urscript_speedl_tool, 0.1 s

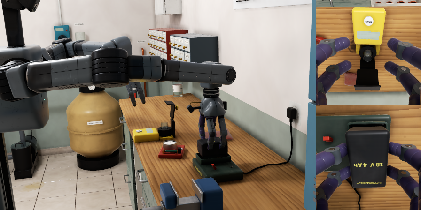R 180 472 1330, 0 100 0, -19 0 98, 56, tips 22 -38 175, 22 37 175, -22 38 175, -22 -37 175. L -116 379 1722, 22 97 4, -15 0 99, 59, tips 22 39 176, 22 -39 176, -22 -39 176, -22 40 176. Camera 578, -1 23 97, 100 5 0

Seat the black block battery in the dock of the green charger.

speedl(in_tool([0.000, 0.000, 0.000, 0.00, 0.00, 0.00]), a=5) # right
rq_move(186) # right
set_thumb([0.000, 0.000, 0.000]) # right
set_index([0.000, 0.000, 0.000]) # right
set_middle([0.000, 0.000, 0.000]) # right
set_ring([0.000, 0.000, 0.000]) # right
speedl(in_tool([0.000, 0.000, 0.000, 0.00, 0.00, 0.00]), a=5) # left
rq_move(154) # left
set_thumb([0.000, 0.000, 0.000]) # left
set_index([0.000, 0.000, 0.000]) # left
set_middle([0.000, 0.000, 0.000]) # left
set_ring([0.000, 0.000, 0.000]) # left
